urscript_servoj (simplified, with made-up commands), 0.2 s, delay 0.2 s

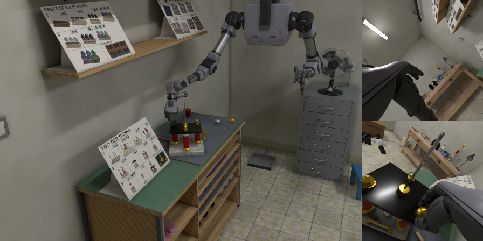R joints 27 18 57 37 -56 -38, 597 -402 180, -1 -1 -100, 94 35 -1, 24, tips 15 27 124, 22 65 125, 5 67 125, -11 40 66, -27 38 59. L joints -30 12 136 0 -20 0, 420 286 427, 76 4 -65, -65 20 -73, 96, tips 15 12 123, 26 -105 124, 5 -106 125, -16 -106 122, -40 -102 103. Torso joints 681. Base. Camera 2246 535 975, -81 -44 -38, -46 89 -4
right: servoj([0.4790, 0.3219, 1.0027, 0.6480, -0.9720, -0.6575])
right: rq_move(192)
right: set_thumb([0.015, 0.027, 0.124])
right: set_index([0.022, 0.065, 0.125])
right: set_middle([0.005, 0.067, 0.125])
right: set_ring([-0.011, 0.040, 0.066])
right: set_little([-0.027, 0.038, 0.059])
left: servoj([-0.5239, 0.2099, 2.3746, 0.0002, -0.3516, 0.0015])
left: rq_move(0)
left: set_thumb([0.015, 0.012, 0.123])
left: set_index([0.026, -0.105, 0.124])
left: set_middle([0.005, -0.106, 0.125])
left: set_ring([-0.016, -0.106, 0.122])
left: set_little([-0.040, -0.102, 0.103])
set_torso([0.681])
set_base([0.000, 0.000, 0.0000])

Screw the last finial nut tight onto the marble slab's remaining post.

right: servoj([0.3985, 0.2407, 1.0939, 0.2386, -0.8644, -0.0225])
right: rq_move(244)
right: set_thumb([0.019, 0.061, 0.110])
right: set_index([0.021, 0.050, 0.119])
right: set_middle([0.005, 0.051, 0.118])
right: set_ring([-0.011, 0.040, 0.063])
right: set_little([-0.027, 0.038, 0.056])
left: servoj([-0.5217, 0.2095, 2.3741, -0.0006, -0.3531, 0.0018])
set_base([0.000, 0.000, -0.0001])
